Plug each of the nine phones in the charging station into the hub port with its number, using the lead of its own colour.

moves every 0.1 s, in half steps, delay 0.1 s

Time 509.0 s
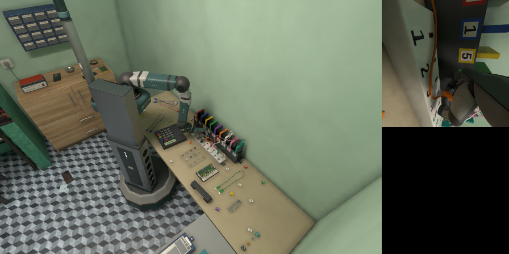C546 R534798502549566444581490558003t515534605i519559608m507546563e489675513

Rt503515491i501484490
hold
hold
R498502500
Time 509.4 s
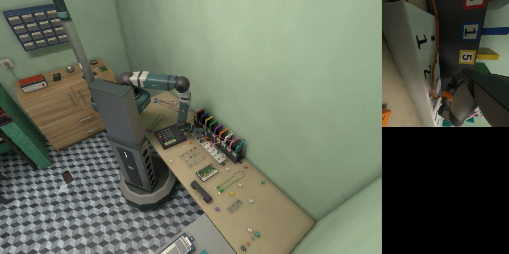C546 R533799503549567444581490558003t514534606i518559608m507546563e489675513

R496504502
R496504502502500502500
R496504502
R494504505502500502500
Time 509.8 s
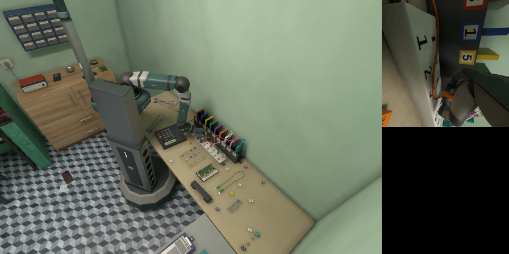C546 R533799503549567444581489558003t514534605i518559608m507546563e489675513

R492504505502500502500
hold
hold
R496506502
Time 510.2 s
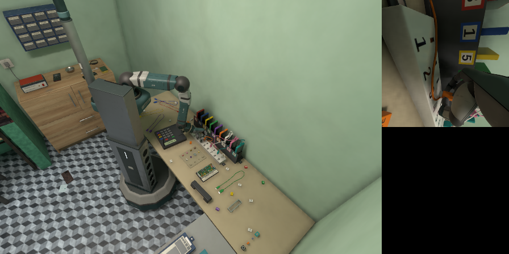C546 R533799503548568445581489557003t513535605i518559608m507546563e489675513

R496506500502500500500
R494506503
hold
R494506505
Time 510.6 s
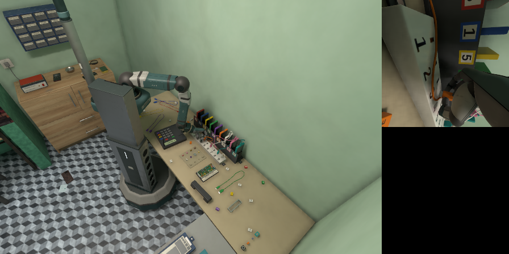C546 R533799503548568445581488557003t513535605i518559608m507546563e489675513

hold
hold
R494508503500500500500t505517490i504482488
R494508503504502500500t506518489i505480487
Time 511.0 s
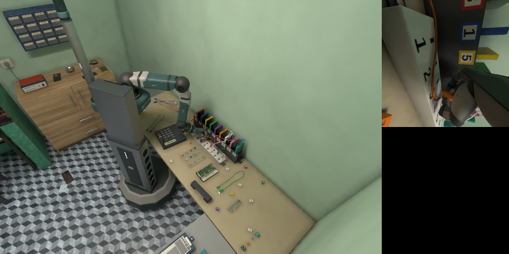C546 R533799503548568445581488557003t512535605i518559608m507546563e489676513

R496508500515508508500t506518488
R496510500520512514500
R494512503504502504500i505480486
R492512503485490492500
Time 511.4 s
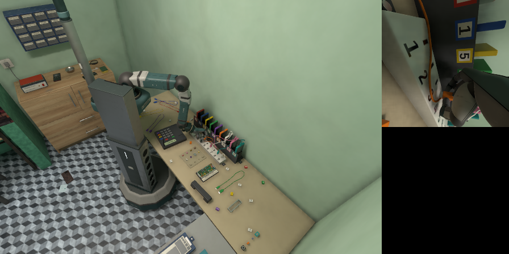C546 R533800503543574449585487552003t511535605i518559609m507546563e489673513

R494514505479486492500t509518489
R494514505484490500500
R494516503496498502500
R494516503506504499500
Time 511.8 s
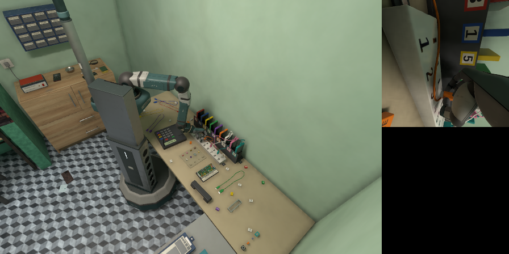C546 R533800504549566444580490559002t512535605i518559608m507546563e489676513

R494516503506504499500
hold
hold
R496502500t508517490
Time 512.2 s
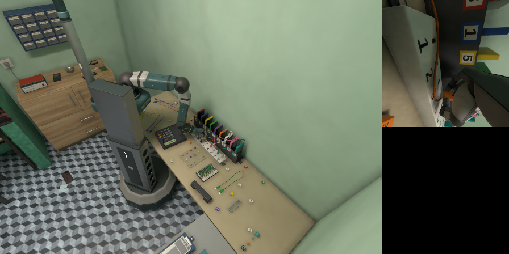C546 R533800503549568445581487557002t511535605i518559608m507546563e489677513

R498492500502502500500t508516490i504481487
R502488498508506497500i504482488
R502488498514508495500t505516490
R502494498512508495500
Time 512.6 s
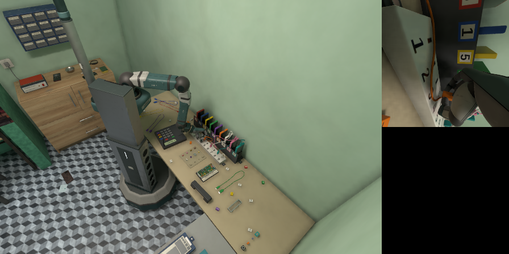C546 R533798503548569446582486555003t515534606i518559608m507546563e489675513

R502498498t502512493i502486492m500500499
Rt502508495i502490495
Rt501506496i499492496
hold
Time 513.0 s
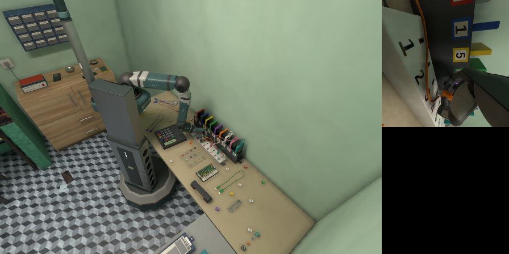C546 R533798503548571448584481551003t515534606i523558608m507546562e489675512

hold
hold
hold
R500486496510506503500
